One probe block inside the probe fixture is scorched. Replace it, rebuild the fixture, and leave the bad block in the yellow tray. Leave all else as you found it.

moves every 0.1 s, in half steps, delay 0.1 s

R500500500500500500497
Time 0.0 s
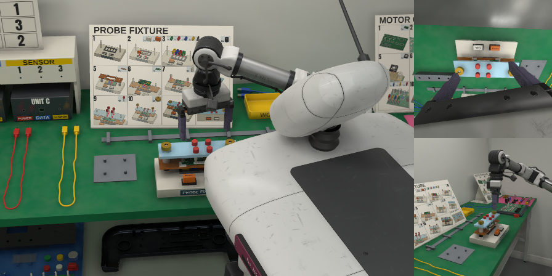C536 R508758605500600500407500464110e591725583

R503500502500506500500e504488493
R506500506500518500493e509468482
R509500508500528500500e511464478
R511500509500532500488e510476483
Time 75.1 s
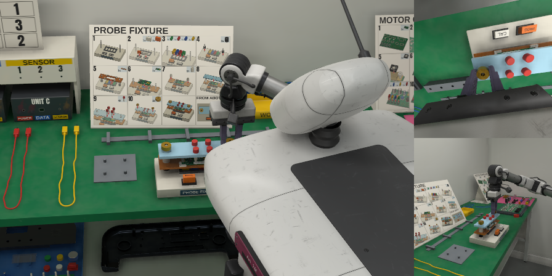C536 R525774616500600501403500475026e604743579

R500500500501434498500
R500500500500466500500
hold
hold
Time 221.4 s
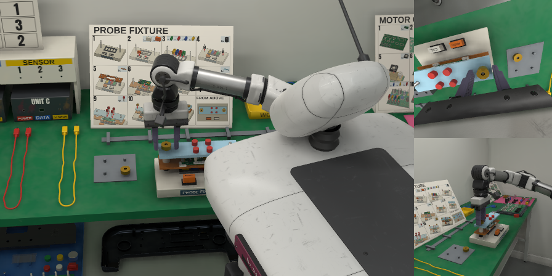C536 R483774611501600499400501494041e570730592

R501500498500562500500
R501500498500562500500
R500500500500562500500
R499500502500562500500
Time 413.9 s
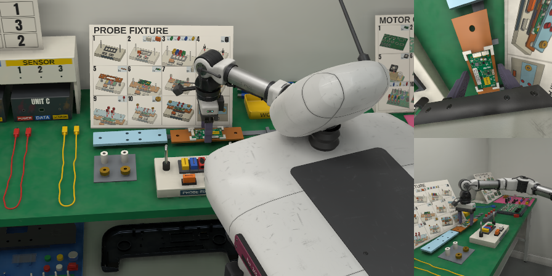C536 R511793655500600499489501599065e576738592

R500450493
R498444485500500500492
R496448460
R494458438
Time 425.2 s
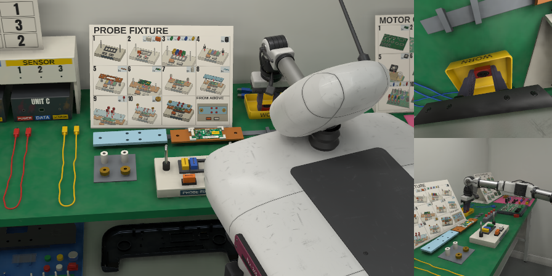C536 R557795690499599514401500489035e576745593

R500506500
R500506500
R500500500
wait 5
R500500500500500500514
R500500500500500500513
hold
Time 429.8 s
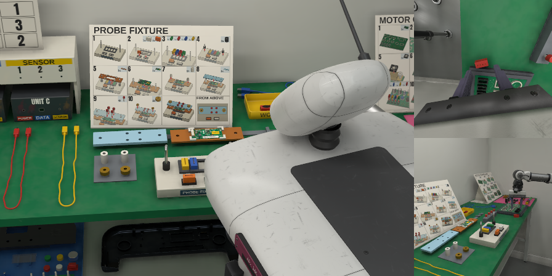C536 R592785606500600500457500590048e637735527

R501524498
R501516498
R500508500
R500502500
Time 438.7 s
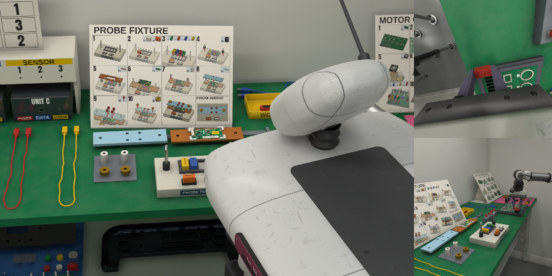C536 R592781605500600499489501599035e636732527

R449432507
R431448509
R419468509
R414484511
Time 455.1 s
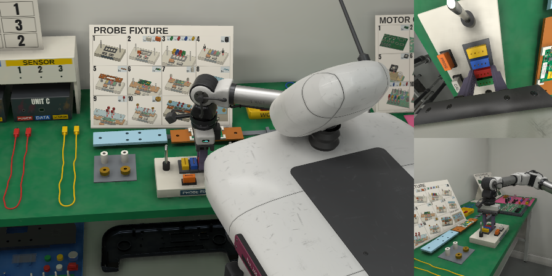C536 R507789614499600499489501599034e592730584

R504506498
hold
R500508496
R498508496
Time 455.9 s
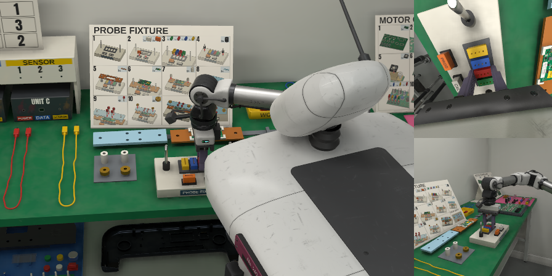C536 R507789613500600499489501599034e592729584

R493508500
hold
R493506503
R492506505
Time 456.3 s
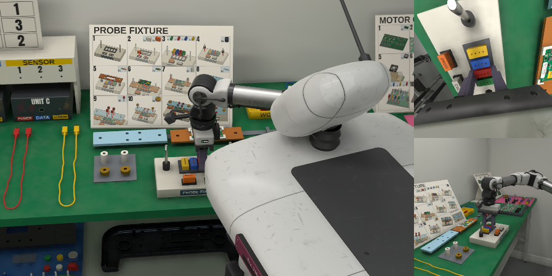C536 R507789613501600499489501599034e591729584

R494506506
hold
R498506503
R501508503
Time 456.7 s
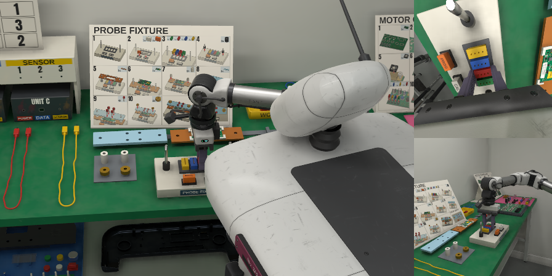C536 R507789614501600499489501599034e591729584

R503506499
R504506498
hold
R504508498
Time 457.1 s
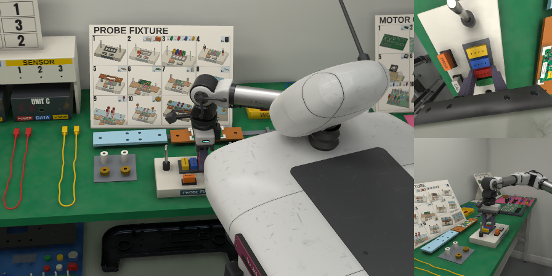C536 R507789613500600499489501599034e592729584

R503508499
hold
R504506500
R505506499
R508508498
hold
R509508496
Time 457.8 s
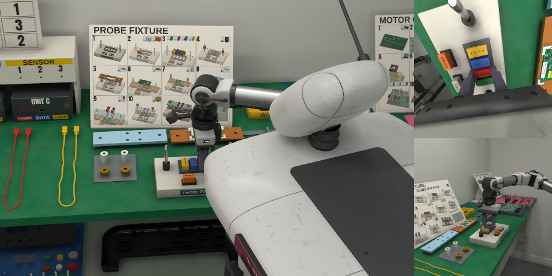C536 R507789613499600500489500599034e593730583

hold
R504508498498500499500
R503508499
R500510500500500500500
R500512500
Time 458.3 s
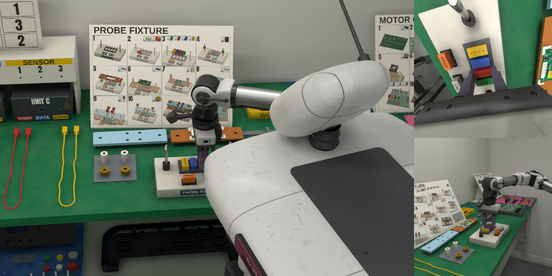C536 R507789613498600499489500599034e593730583

R502514501501500503500
R500514500499500502500
R500516500
R500518500498500499500
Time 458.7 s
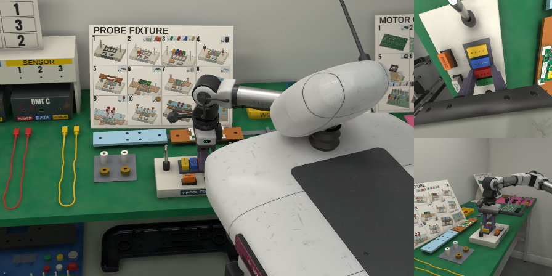C536 R507789613497600499489500599034e594730583

R500520500
R500522500498502499500
R500524500
R499502502500500500500
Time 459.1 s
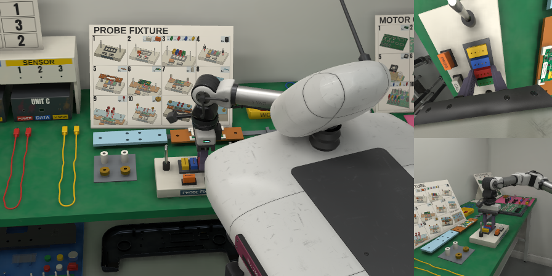C536 R507789613498600499489501599034e593730583

hold
hold
hold
hold
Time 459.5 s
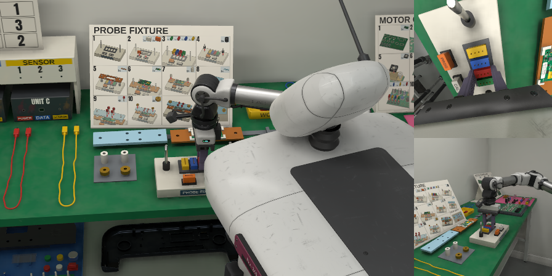C536 R507789613498600499489501599034e593730583

hold
R500500500
hold
R500498500
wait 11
R500502500
R500504500501500498500
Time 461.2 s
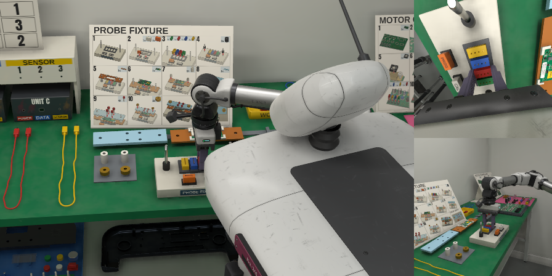C536 R507789613498600499489501599034e593730583

R502504501
R502504501501498498500
hold
hold
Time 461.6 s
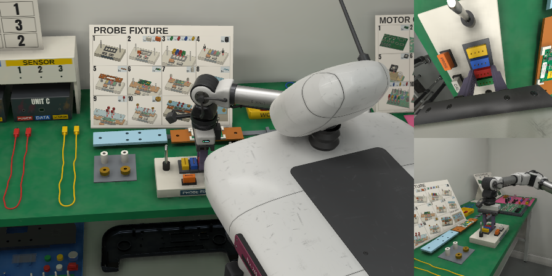C536 R507789614499600499489500599034e593730583

R500500500500500500500
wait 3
R500500500500500500515
R500500500500500500511
hold
hold
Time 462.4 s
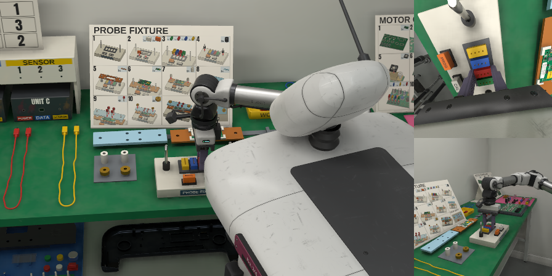C536 R507789613499600499489500599036e593729583

hold
hold
hold
hold
R500496500
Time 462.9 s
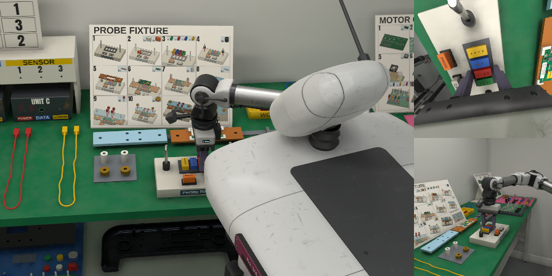C536 R507789613499600500489500599045e593729583

R502492501
R502486501
R500480500
R499474502
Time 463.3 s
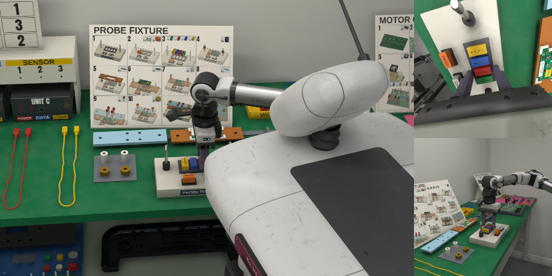C536 R507787614499600499489500599045e593729583

R500470507
R502470520
R502470539501500498519
R506482560
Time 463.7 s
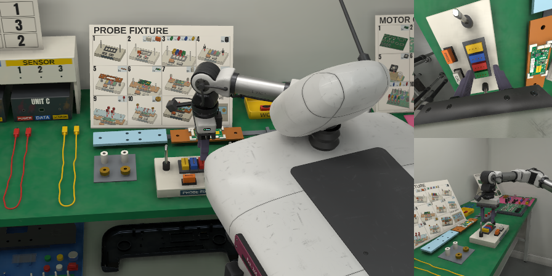C536 R507780617499600500489500599045e592726583

R508494575
R508500582
R507500584500500500500
R508502587
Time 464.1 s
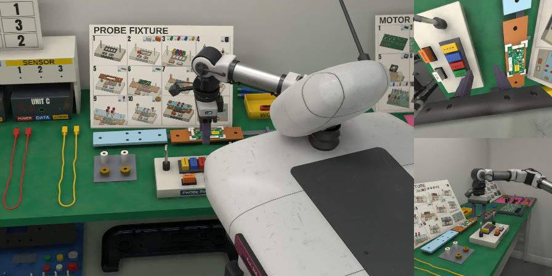C536 R509779633500600499489501599045e587727586

R511504586
R510514579
R505526569
R501538548
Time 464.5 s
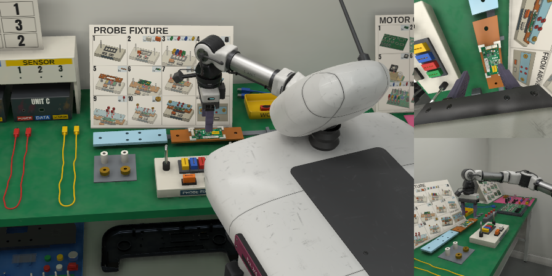C536 R511781650500600499489501599064e579730590

R499542528
R500538512
R500530504
R499520502
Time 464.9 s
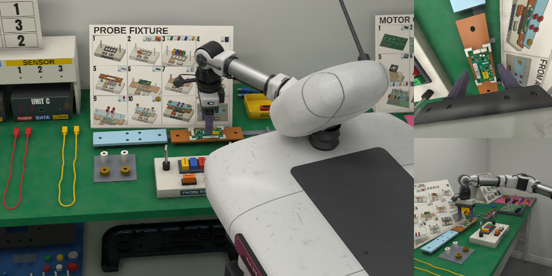C536 R511789655500600499489501599064e575735592

R498514499
hold
hold
hold
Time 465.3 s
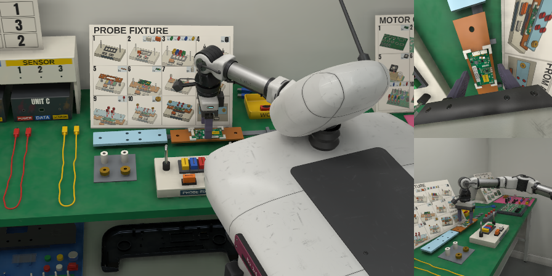C536 R510791655500600500489500599064e575736592

R500502500
R501506498
R501508498
R501508498
R501510498
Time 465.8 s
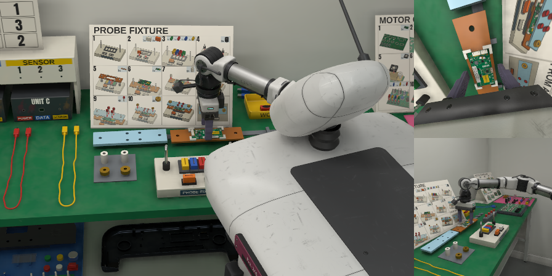C536 R511792655500600500489500599064e575736592

R500510500
R500510500
R498510499
R500510500
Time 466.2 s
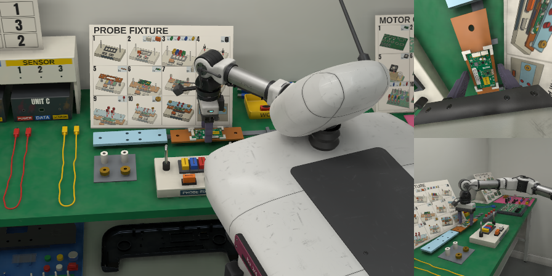C536 R511794655500600500489500599064e576737592

R500510500
R500510500
R500508500
R500506500
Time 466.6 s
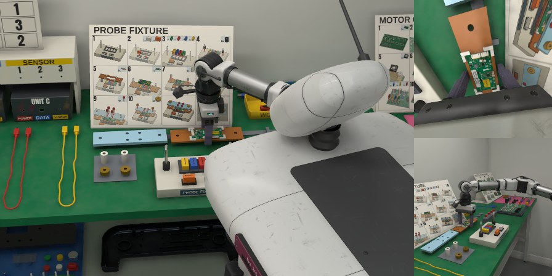C536 R511797655500600500489500599064e576738592

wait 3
R500500500500500500460
R500500500500500500460
R500500500500500500460
hold
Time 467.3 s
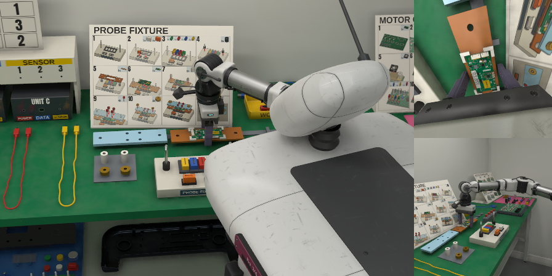C536 R511797655500600500489500599064e576739592

R500500500500500500460
R500500500500500500490
R500500500500500500490
R500500500500500500490
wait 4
R500496500
R501492498
R500486500
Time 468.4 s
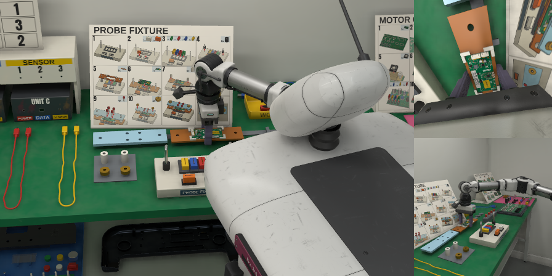C536 R511797655500600500489500599057e576739592

R500480500
R500474500
R503466499
R502458501
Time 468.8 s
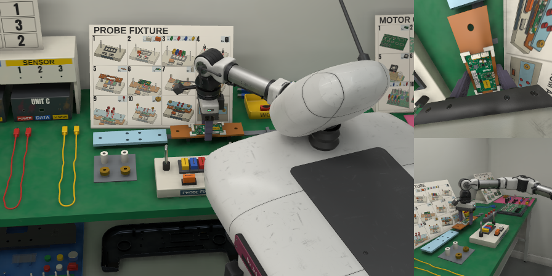C536 R511792655500600500489500599057e576737592

R500450500
R497444498
R498440496
R498440487
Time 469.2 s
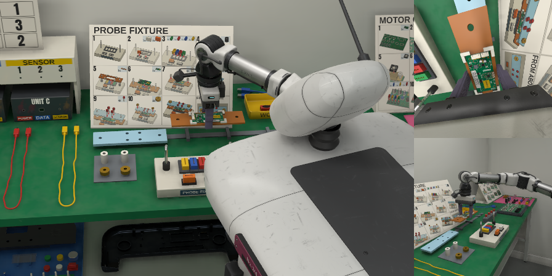C536 R511781655500600500489500599057e575732591

R496444479
R495452466
R493462458
R493474449
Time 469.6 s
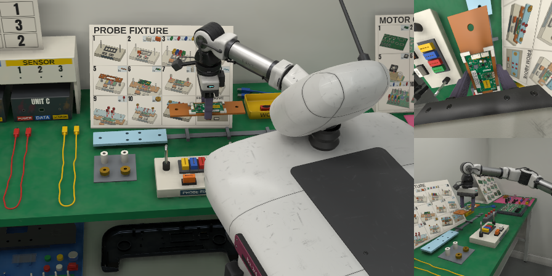C536 R510770649500600500488500599057e576726589

R493484442
R493490439
R493494439
R491496438
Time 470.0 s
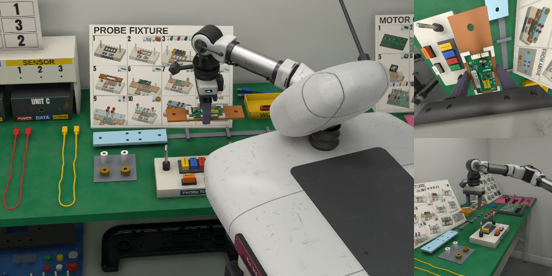C536 R508767637500600500489500599057e581722586

R488496439
R489498442
R489500442
R491500445
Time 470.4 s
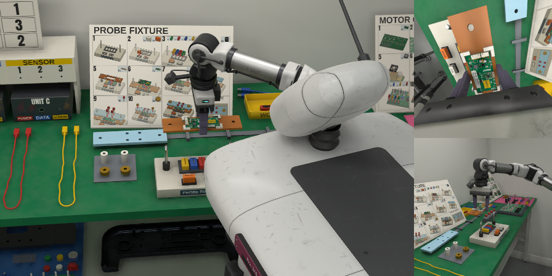C536 R506766624500600500489500599057e586720584

R490502452
R492508463
R497514475
R498516487
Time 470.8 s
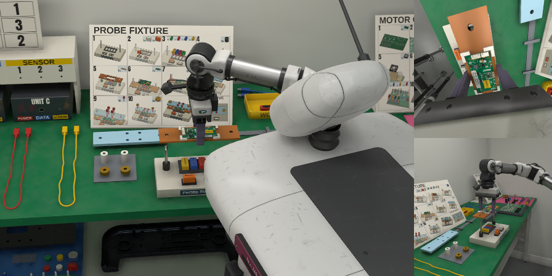C536 R504768614500600500489500599057e588719582

R499516495
R498514499
R500512500
hold
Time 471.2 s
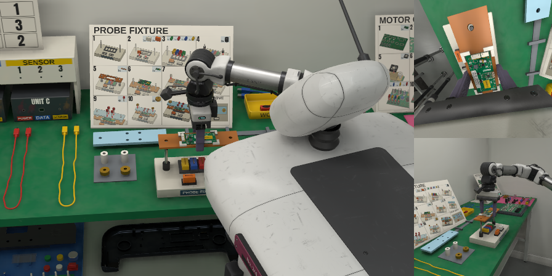C536 R504771613500600500489500599057e589720582

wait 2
R500500500
R500502500
R500504500
R500504500
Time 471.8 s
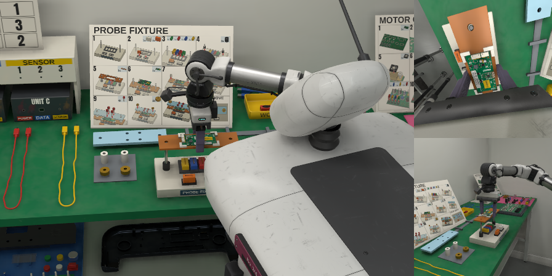C536 R504772613500600500489500599057e589721582

R501504498
R501506498
R500506500
R500504500
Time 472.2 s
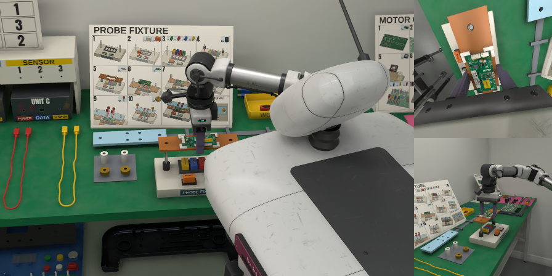C536 R504773613500600500489500599057e589721582

R500504500
R500506500
hold
R500504500
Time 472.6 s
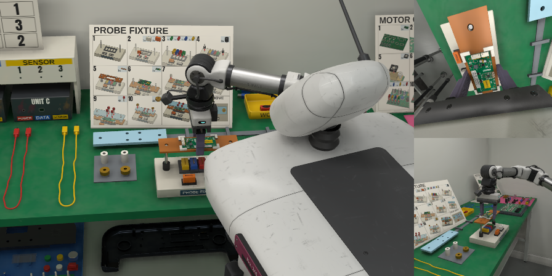C536 R504774613500600500489500599057e589722583

R500504500
R500504500
R500506500
R500508500
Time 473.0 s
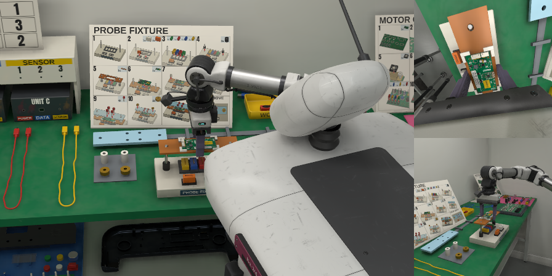C536 R504775613500600500489500599057e589722583

R500508500
R500508500
R500510500
R499510502
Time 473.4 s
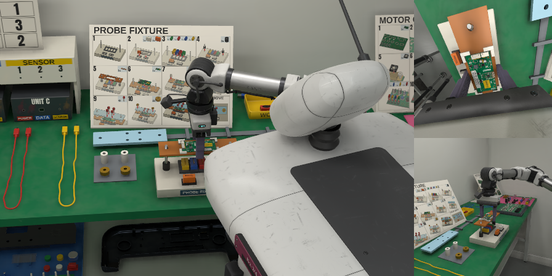C536 R504777613500600500489500599057e589723583

R500510500
R500512500
R500512500
R500510500
